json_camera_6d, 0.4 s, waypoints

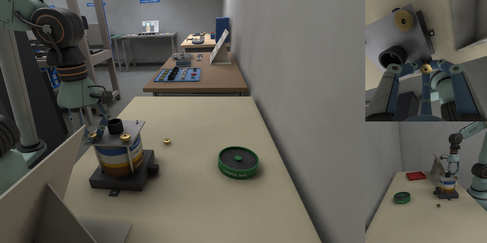R -235 34 527, 4 88 47, -84 29 -46, 19, tips 0 -17 146, 15 8 145, -16 9 146. Base. Camera 431, -5 -88 -47
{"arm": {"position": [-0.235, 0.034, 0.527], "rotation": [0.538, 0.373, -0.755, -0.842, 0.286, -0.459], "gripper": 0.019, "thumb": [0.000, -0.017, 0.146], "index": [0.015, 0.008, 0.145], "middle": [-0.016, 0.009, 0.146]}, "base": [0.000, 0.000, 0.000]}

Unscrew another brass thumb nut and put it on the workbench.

{"arm": {"position": [-0.235, 0.033, 0.526], "rotation": [0.545, 0.371, -0.752, -0.837, 0.290, -0.464], "gripper": 0.005, "thumb": [0.000, -0.001, 0.137], "index": [-0.004, -0.002, 0.133], "middle": [0.004, -0.002, 0.133]}, "base": [0.000, 0.000, 0.000]}
